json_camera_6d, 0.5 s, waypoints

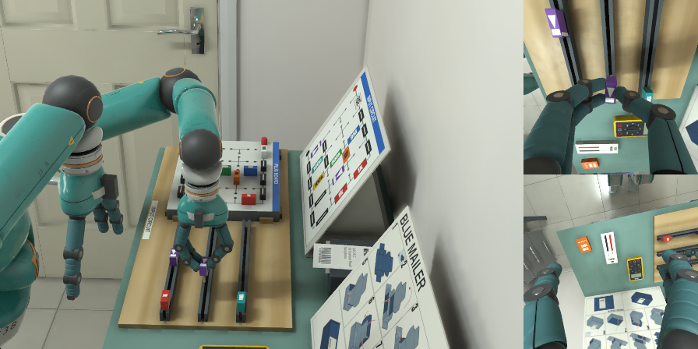R -239 113 1014, -2 85 52, 16 -51 84, 126, tips 0 -75 146, 12 74 147, -12 74 147. L -106 160 1330, -1 86 51, 99 7 -10, 8, tips 0 13 145, 12 -12 146, -12 -13 146. Base. Camera 931, 2 -85 -52
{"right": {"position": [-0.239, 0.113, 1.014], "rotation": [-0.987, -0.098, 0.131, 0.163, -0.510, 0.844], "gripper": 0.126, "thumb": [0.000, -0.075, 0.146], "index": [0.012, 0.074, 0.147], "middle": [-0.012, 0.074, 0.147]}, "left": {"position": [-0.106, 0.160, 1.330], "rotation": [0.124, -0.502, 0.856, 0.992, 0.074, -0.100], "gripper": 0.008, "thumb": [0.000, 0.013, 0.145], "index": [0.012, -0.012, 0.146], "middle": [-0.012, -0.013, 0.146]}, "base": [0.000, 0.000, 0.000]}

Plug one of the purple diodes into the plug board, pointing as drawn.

{"right": {"position": [-0.239, 0.113, 1.014], "rotation": [-0.987, -0.098, 0.131, 0.163, -0.510, 0.844], "gripper": 0.126, "thumb": [0.000, -0.075, 0.146], "index": [0.012, 0.074, 0.147], "middle": [-0.012, 0.074, 0.147]}, "left": {"position": [-0.102, 0.112, 1.380], "rotation": [0.468, -0.447, 0.763, 0.883, 0.259, -0.391], "gripper": 0.000, "thumb": [0.000, -0.007, 0.135], "index": [0.012, 0.004, 0.140], "middle": [-0.012, 0.002, 0.140]}, "base": [0.000, 0.000, 0.000]}
